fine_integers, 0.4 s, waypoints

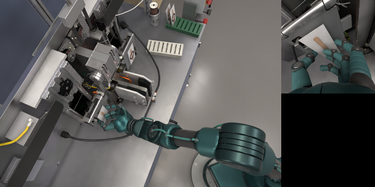R 532 568 109, 65 64 -42, 49 -77 -41, 21, tips 0 -41 144, 35 25 147, 12 -6 135, -12 1 142, -35 -17 119. Camera 227 425 1035, 35 -4 -94, -37 -92 -10
53166,56832,10875,-21954,-3416,-11528,2052,0,-4127,14419,3455,2479,14675,1152,-582,13499,-1152,71,14164,-3454,-1677,11909

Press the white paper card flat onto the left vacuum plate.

53289,56886,10964,-21968,-3333,-11530,2105,0,-4153,14433,3455,2412,14664,1151,-382,13599,-1152,59,14153,-3454,-1695,11966
